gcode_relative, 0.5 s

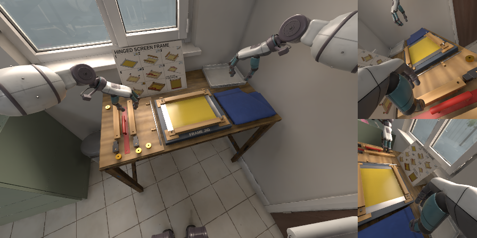R 728 -400 224, -1 0 -100, 68 74 -1, 50, tips 22 23 153, 30 93 155, 6 93 154. L 702 198 92, 0 -1 -100, -22 97 -1, 43, tips 21 -26 153, 30 -89 154, 6 -90 154. Base. Head -8 54. Camera 186 -9 640, 59 -8 -80, -13 -99 0

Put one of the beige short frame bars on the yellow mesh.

T1 G91 G1 X0.0 Y0.0 Z0.0 A0.0 B0.0 C0.0 S50.1
T2 G91 G1 X0.9 Y3.8 Z-14.4 A0.0 B0.1 C-2.5 S43.0
